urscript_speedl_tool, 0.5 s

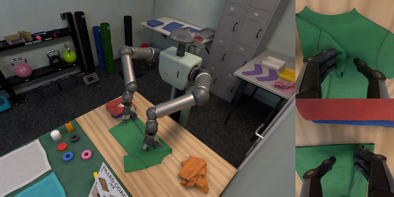R -113 991 871, 1 100 1, 75 -1 66, 45, tips 0 -32 145, 23 30 147, 0 30 146, -23 30 146. L 49 990 625, 0 100 2, -75 2 -66, 45, tips 0 32 145, 23 -30 147, 0 -30 147, -23 -30 146. Base. Camera 1824, 2 66 75, 100 -3 0

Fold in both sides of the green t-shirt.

speedl(in_tool([-0.001, -0.042, -0.021, 0.02, 0.00, 0.00]), a=5) # right
rq_move(163) # right
set_thumb([0.000, 0.000, 0.000]) # right
set_index([0.000, 0.000, 0.000]) # right
set_middle([0.000, 0.000, 0.000]) # right
set_ring([0.000, 0.000, 0.000]) # right
speedl(in_tool([0.001, 0.047, -0.021, -0.02, 0.01, 0.00]), a=5) # left
rq_move(163) # left
set_thumb([0.000, 0.000, 0.000]) # left
set_index([0.000, 0.000, 0.000]) # left
set_middle([0.000, 0.000, 0.000]) # left
set_ring([0.000, 0.000, 0.000]) # left
set_base([0.000, 0.000, 0.000])
